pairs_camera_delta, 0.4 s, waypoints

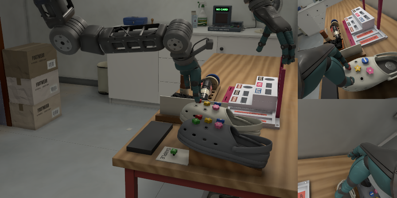R 375 -136 1009, 4 89 45, 51 37 -78, 96, tips 15 -12 123, 21 106 124, 4 106 125, -13 107 122. L 153 -7 1058, 17 97 16, -23 20 -95, 18, tips 15 -22 124, 15 -67 124, 7 -44 74, -10 -40 66. Base. Camera 476, 0 -95 -32

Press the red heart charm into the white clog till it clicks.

R: position x=-1 y=+1 z=-2 rotation rx=-0.1 ry=+0.0 rz=+0.0 | L: position x=-4 y=+11 z=-1 rotation rx=-0.9 ry=-0.1 rz=+0.6 grip=+2 thumb thumb_x=+0 thumb_y=+0 thumb_z=+0 index index_x=-1 index_y=-7 index_z=+2 middle middle_x=+0 middle_y=+0 middle_z=-1 ring ring_x=+0 ring_y=+0 ring_z=+0 | base forward=-1 left=+0 turn_left=+0.0
